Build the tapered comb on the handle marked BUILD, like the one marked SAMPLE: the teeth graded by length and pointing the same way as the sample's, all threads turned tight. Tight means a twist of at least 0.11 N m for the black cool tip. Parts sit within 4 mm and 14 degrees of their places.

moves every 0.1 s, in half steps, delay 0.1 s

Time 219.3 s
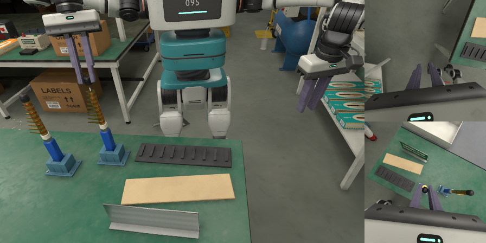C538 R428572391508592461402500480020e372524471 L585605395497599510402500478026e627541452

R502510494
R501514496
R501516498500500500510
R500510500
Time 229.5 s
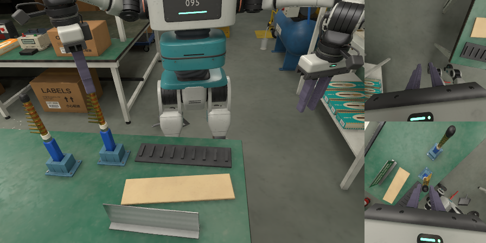C538 R428576391500600500438500579028e385514453 L585605395497599510402500478026e627541452

R500500500500396500500e498504499
R500500500500398500500
R500500500500398500500
R500502500500396500500
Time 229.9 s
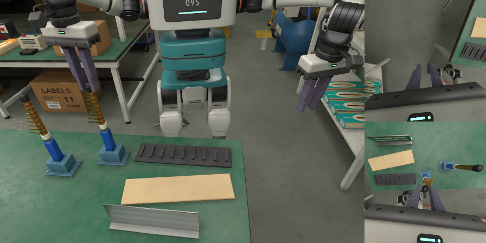C538 R428576391500600500401500512028e385516452 L585605395497599510402500478026e627540452

R500500500500396500500
R500498500500398500500e497506500
R500500500498398499500
R500500500500398500500
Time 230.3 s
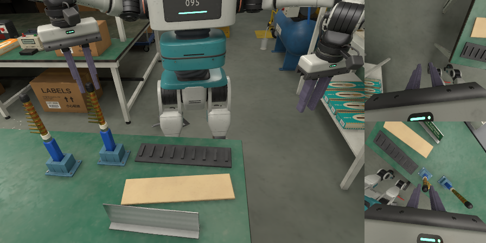C538 R428576391500600500422500438028e384519452 L585605395497599510402500478026e627541452

R500500500500398500500
R500500500500396500500e500506497
R500500500500396500500
R500500500500398500500
